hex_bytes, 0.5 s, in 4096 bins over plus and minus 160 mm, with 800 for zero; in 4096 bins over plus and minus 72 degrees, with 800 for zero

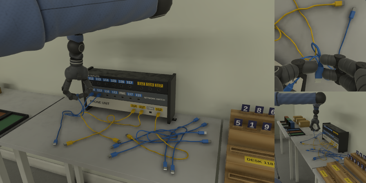R -320 472 1048, -12 99 2, -94 -10 -32, 4, tips 0 -16 158, 15 8 160, -15 14 160. Base. Camera 624, -1 39 92, 100 4 0

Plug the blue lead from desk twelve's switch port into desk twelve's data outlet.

6637186C282579EB8BFFF800800800800800800800800800800800800
